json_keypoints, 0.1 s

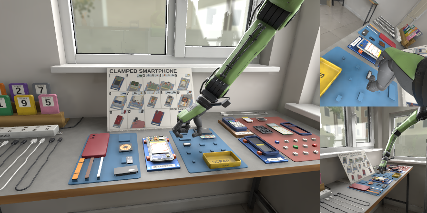R 170 -508 37, 0 0 -100, 100 -1 0, 20, tips 17 22 106, 17 71 107, 6 44 74, -10 40 66. Base. Camera 383 94 375, -16 -93 -32, -99 17 2
{"arm": {"points": [169.5, -508.3, 156.5, 149.4, -508.1, 36.5, 189.6, -508.4, 36.5], "thumb": [17.1, 22.2, 106.3], "index": [16.8, 71.3, 107.5], "middle": [6.1, 43.5, 74.2], "ring": [-9.9, 40.0, 66.0]}, "base": [0.0, 0.0, 0.000]}

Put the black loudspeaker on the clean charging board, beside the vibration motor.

{"arm": {"points": [169.5, -508.5, 153.3, 149.4, -508.3, 33.3, 189.6, -508.6, 33.3], "thumb": [17.2, 22.1, 106.2], "index": [16.4, 71.2, 107.3], "middle": [6.4, 43.5, 74.0], "ring": [-9.9, 40.4, 65.8]}}
